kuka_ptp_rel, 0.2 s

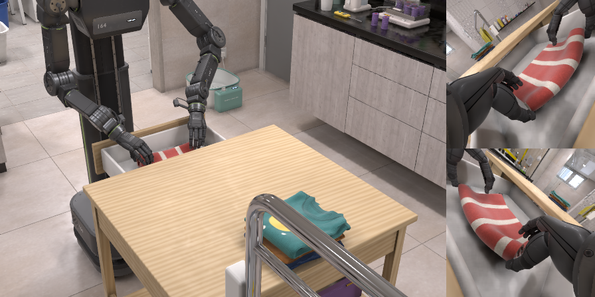R joints -7 5 -8 94 -146 43 150, 457 -96 746, 15 23 -96, 87 43 24, 60, tips 13 3 104, 18 76 106, 3 76 105, -11 76 102, -23 77 91. L joints 16 39 -57 95 8 -24 43, 456 103 746, 16 -23 -96, -87 42 -24, 58, tips 13 -4 105, 18 -75 106, 3 -75 106, -11 -75 103, -23 -76 91. Torso joints 781. Base. Camera 2038 -798 1776, -72 48 -50, 55 83 -1

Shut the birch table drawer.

R: PTP_REL {A1 -0.08, A2 0.67, A3 0.53, A4 0.83, A5 0.71, A6 0.81, A7 -0.01}
R: GRIP(73.7)
R: SET_thumb({thumb_x 0.0, thumb_y -4.8, thumb_z 0.0})
R: SET_index({index_x 0.0, index_y 5.0, index_z 0.0})
R: SET_middle({middle_x 1.0, middle_y 5.0, middle_z 0.0})
R: SET_ring({ring_x 0.0, ring_y 4.9, ring_z 0.0})
R: SET_little({little_x 0.0, little_y 3.0, little_z -1.5})
L: PTP_REL {A1 0.20, A2 1.21, A3 -0.06, A4 0.80, A5 0.83, A6 0.14, A7 -0.05}
L: GRIP(73.6)
L: SET_thumb({thumb_x 0.3, thumb_y 5.5, thumb_z 0.0})
L: SET_index({index_x 0.0, index_y -5.9, index_z 0.0})
L: SET_middle({middle_x 0.0, middle_y -5.6, middle_z 0.0})
L: SET_ring({ring_x 0.0, ring_y -6.0, ring_z 0.0})
L: SET_little({little_x -0.5, little_y -4.5, little_z -2.1})
